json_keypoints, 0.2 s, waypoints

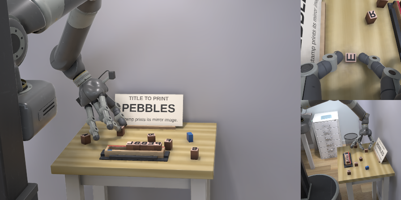R 615 -131 41, -10 -63 -77, -99 10 5, 32, tips 0 -29 176, 30 126 155, 0 27 178, -30 126 155. Camera -920 -499 587, 95 16 -29, 16 -99 -3
{"arm": {"points": [627.0, -55.6, 133.7, 640.7, -133.4, 39.7, 589.1, -128.0, 42.1], "thumb": [0.0, -28.7, 175.8], "index": [30.3, 125.9, 155.3], "middle": [0.0, 26.5, 178.3], "ring": [-30.3, 125.9, 155.3]}}

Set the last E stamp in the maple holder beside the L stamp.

{"arm": {"points": [627.0, -55.7, 127.6, 641.3, -133.3, 33.5, 589.2, -128.0, 35.8], "thumb": [0.0, -29.6, 175.9], "index": [30.3, 126.0, 155.2], "middle": [0.0, 26.9, 178.6], "ring": [-30.3, 126.0, 155.2]}}
